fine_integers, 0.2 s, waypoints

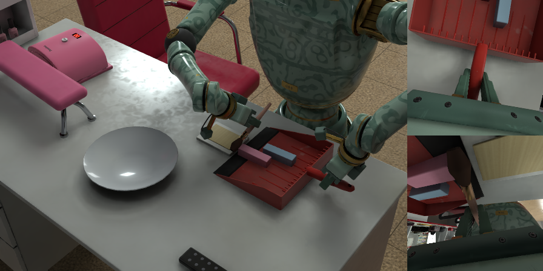R 432 59 859, -67 21 -71, -12 -98 -17, 13. L 480 324 833, 0 -37 -93, -100 0 0, 22. Camera 1421 767 1849, -57 -51 -65, -64 76 -4
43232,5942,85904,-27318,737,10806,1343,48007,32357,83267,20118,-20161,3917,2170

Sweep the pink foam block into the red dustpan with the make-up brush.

43226,8988,85540,-27312,752,10735,30,47997,32350,83338,20078,-20128,4002,0
